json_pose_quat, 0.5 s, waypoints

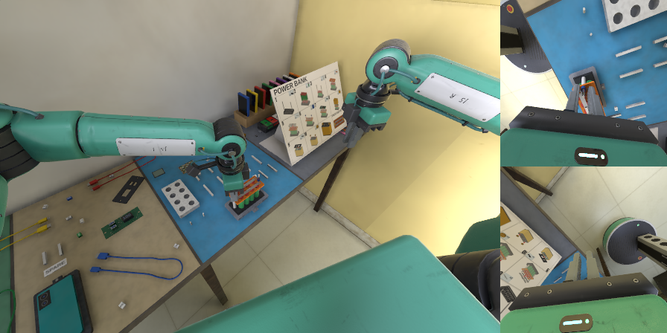R 437 -437 212, 0 0 -100, -99 14 0, 11. L 455 -91 90, 0 1 -100, 99 -14 0, 17. Base. Camera 130 -29 559, 65 -23 -73, -33 -94 0
{"right": {"position": [0.437, -0.437, 0.212], "rotation": [0.002, 0.655, -0.755, 0.000], "gripper": 0.011}, "left": {"position": [0.455, -0.091, 0.090], "rotation": [0.003, -0.756, -0.654, -0.002], "gripper": 0.017}, "base": [0.000, 0.000, 0.000]}

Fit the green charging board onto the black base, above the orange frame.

{"right": {"position": [0.437, -0.438, 0.212]}, "left": {"position": [0.461, -0.072, 0.139], "rotation": [0.003, -0.743, -0.669, -0.002]}}
